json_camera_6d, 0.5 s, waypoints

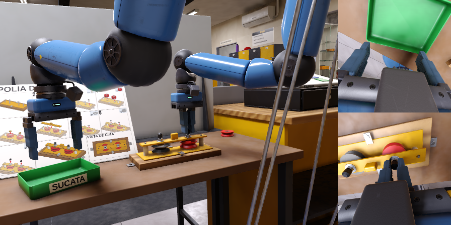R 63 56 827, 5 99 12, 91 -10 39, 14. L -270 87 599, 5 99 12, 68 -12 72, 94. Base. Camera 245, -5 -99 -12
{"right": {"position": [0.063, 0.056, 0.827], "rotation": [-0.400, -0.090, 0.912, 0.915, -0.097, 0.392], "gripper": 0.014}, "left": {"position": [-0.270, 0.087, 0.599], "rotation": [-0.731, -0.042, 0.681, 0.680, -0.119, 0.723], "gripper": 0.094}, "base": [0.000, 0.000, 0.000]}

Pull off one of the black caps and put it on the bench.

{"right": {"position": [0.074, 0.034, 0.813], "rotation": [-0.401, -0.091, 0.912, 0.915, -0.093, 0.393], "gripper": 0.000}, "left": {"position": [-0.271, 0.088, 0.599], "rotation": [-0.731, -0.043, 0.681, 0.680, -0.120, 0.723], "gripper": 0.094}, "base": [0.000, 0.000, 0.000]}
